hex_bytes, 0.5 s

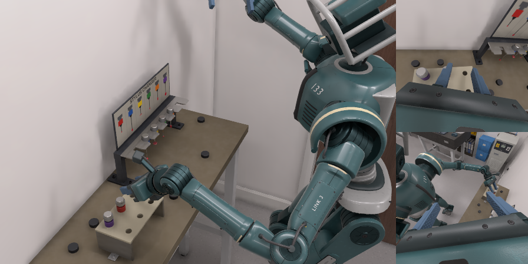R 97 450 1234, 9 61 -79, -94 -21 -27, 110. L -176 833 905, -62 58 53, 65 0 76, 44. Base. Camera 982, 0 59 81, 100 -1 0

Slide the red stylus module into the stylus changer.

80080080080080080000076267376E84C8147D7987800800800
